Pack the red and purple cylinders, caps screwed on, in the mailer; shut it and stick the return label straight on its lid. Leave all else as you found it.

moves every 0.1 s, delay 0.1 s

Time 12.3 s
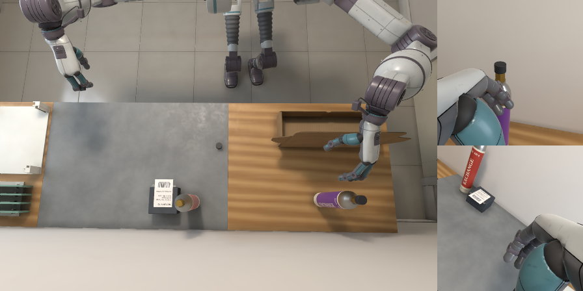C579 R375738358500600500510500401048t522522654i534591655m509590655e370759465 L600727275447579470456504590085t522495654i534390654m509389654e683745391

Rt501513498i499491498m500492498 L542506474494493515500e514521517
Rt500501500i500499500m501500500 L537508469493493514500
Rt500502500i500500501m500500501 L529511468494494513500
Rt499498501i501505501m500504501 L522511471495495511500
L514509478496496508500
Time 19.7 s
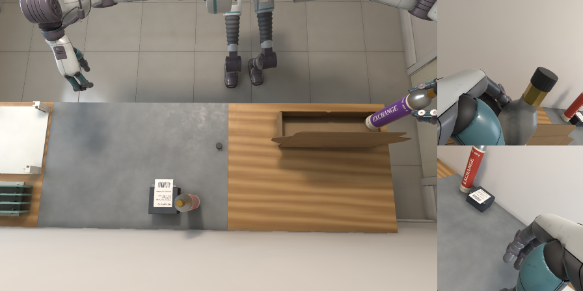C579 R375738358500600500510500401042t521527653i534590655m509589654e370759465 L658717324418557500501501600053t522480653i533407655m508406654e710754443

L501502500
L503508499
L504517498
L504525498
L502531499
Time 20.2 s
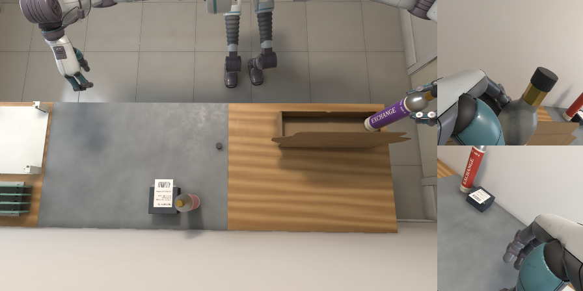C579 R375738358500600500510500401042t521527653i534590655m509589654e370759465 L659724323418557500501501600053t522480653i533407655m508406654e710755446

L501532501
L500529501
L500526501e503498515
L498520501e502498511
L495514502500500498500
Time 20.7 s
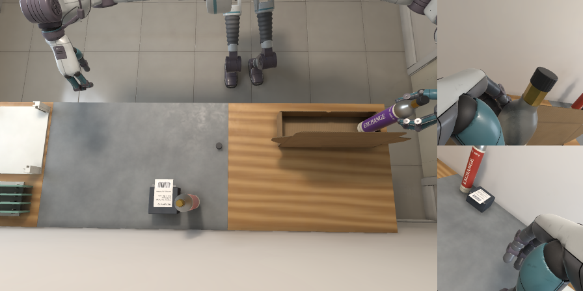C579 R375738358500600500510500401042t521527653i534590655m509589654e370760465 L659740323418557500501501600053t522480653i533407655m508406654e712756454

L487507503500500495500
L479502503500500492500
L472498503500500490500
L468499503500500488500
L466502502500500487500
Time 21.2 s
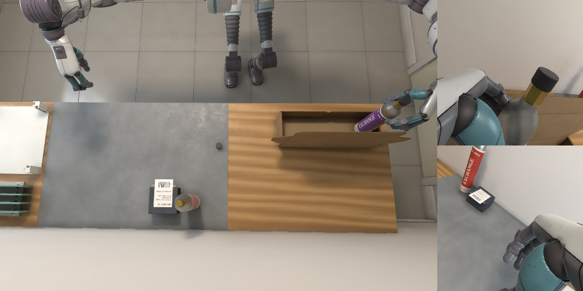C579 R375738358500600500510500401042t521527653i534590655m509589654e370759465 L648742324427569500501501600053t522480653i534407655m509406654e711756451

L465504501500500486500
L466506500500500486500
L466507500501500487500
L467510501501500489500e494500478
L468512501501500492500
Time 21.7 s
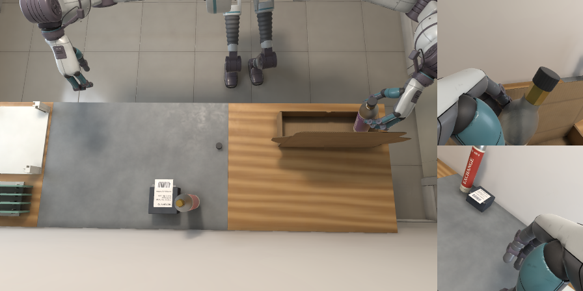C579 R375738358500600500510500401042t521527653i534590655m509589654e370759465 L631744324445584499501502600053t523480653i534407655m509406654e709757440

L470513501501500495500
L471515500
L472517500501500499500
L473519501
L474520501
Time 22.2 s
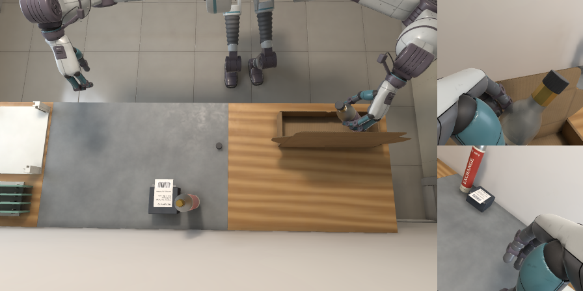C579 R375738358500600500510500401042t521527653i534590655m509589654e370759465 L615751324451587499501502600053t524480653i534407655m509406653e706760432

L475522501501500501500
L477523500500500500500t502461490m499517496
L479524500498500499500e497508496
L482527501498499497500e498507497
L486528501497499496500e498509499
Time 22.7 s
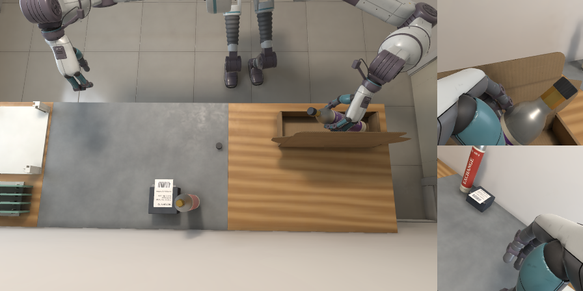C579 R375738358500600500510500401042t521527653i534590655m509589654e370759465 L603763324455589496501505600053t524480654i533406655m508406653e703765427

L490530501497500495500e498509500
L493531500497500494500
L496532499497500494500
L498531499497500495500t500461490
L499530500497499495500
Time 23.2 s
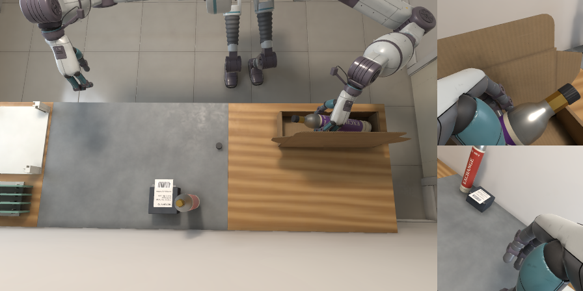C579 R375738358500600500510500401042t521527653i534590655m509589654e370760465 L600780324466594491502510600053t524480654i533406655m508407653e702770427

L498529500497499495500
L497525499497500496500
L498521499498500497500
L498519499498500497500
L498518500498500498500e499506503
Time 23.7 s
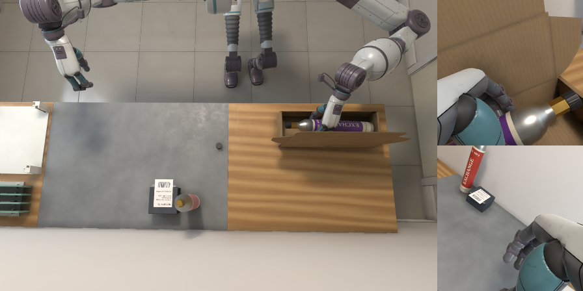C579 R375738358500600500510500401042t521527653i534590655m509589654e370760465 L599793323475596487501514599053t523480654i533406655m508406654e700775427

L499516500498500498500e500504503
L500514500498500498500e499504502
L499511500499500499500t500461490m500517496e499504501
L499507500499500499500e499503501
Le500501502
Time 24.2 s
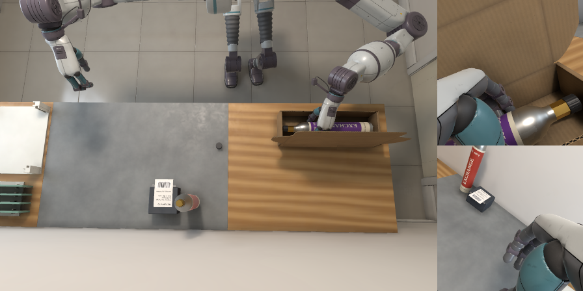C579 R375738358500600500510500401042t521527653i534590655m509589654e370759465 L598800323479597484501516599053t523480654i533406655m508406654e700777427

L500502501500500501500
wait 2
L500503500t500480496i499511498m500509498
Lt501500500i500501500m500501500
Lt500501500i500499500m500499500
Li500499500
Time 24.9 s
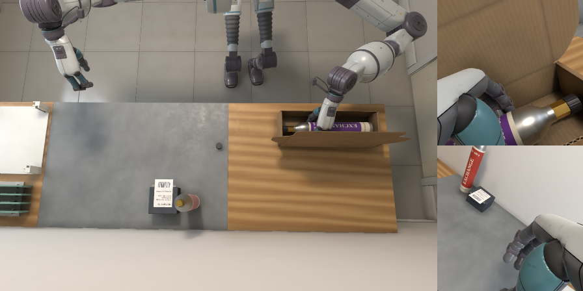C579 R375738358500600500510500401042t521527653i534590655m509589654e370759465 L598800323479596484501516599057t523482654i533405655m509405654e700778427

L500503501t500499500i500499500m500499500
Lt499500500i500499500m500499500
Lt500504500i500495500m500495500
Lt499507499i500492499m500491500
Li500494499m500489500
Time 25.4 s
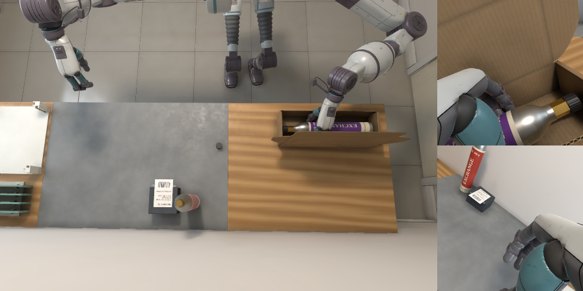C579 R375738358500600500510500401042t521527653i534590655m509589654e370759465 L598801323479596485501516599063t522484654i533400655m509401654e700778428

Li500498499m500490500
Lt499504500i500501500
Lt498502500m501495500
hold
Lt499499500m500502500
Lt500496500i500502500m500501500
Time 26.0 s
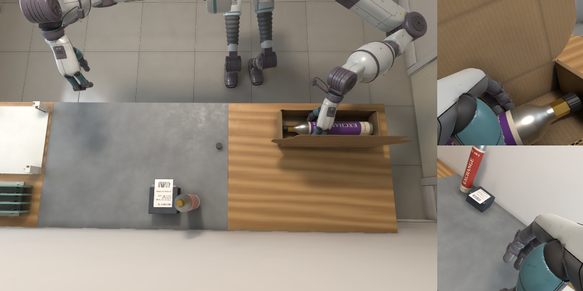C579 R375738358500600500510500401042t521527653i534590655m509589654e370759465 L598801323479596485501516599071t521487653i533398654m509393654e700778428

Lt501489500i500505500m500505500
L500498500t501482498i500509499m500508499
L500493500m500508499
L502487500498500500500t500492499i500506500
L506479500495500501500t499501500i500503500m500499500
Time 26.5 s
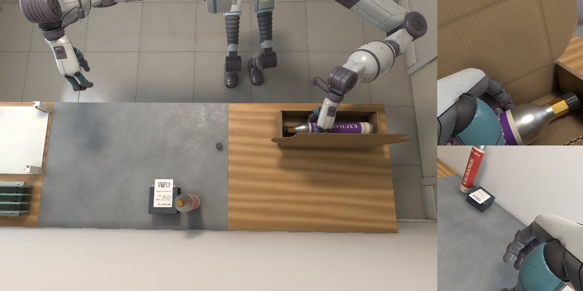C579 R375738358500600500510500401042t521527653i534590655m509589654e370759465 L599799323479596484501517599056t522478653i533402654m509401654e700777428

L513476501492501501500t499503500i500502500m500497501
L522477501489501501500
L531485501487500502500t500504500i500498500m500501500
L539493502486500502500t500506500i500495500m500499500
L543498502486500501500e519471554
